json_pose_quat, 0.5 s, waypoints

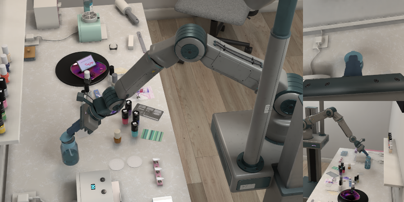R 209 733 161, 4 73 -68, 100 -5 0, 0. Camera -1081 651 1514, 72 -12 -69, -15 -99 2
{"arm": {"position": [0.209, 0.733, 0.161], "rotation": [0.275, -0.664, -0.631, -0.292], "gripper": 0.000}}

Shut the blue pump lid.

{"arm": {"position": [0.208, 0.731, 0.139], "rotation": [0.275, -0.664, -0.632, -0.291]}}
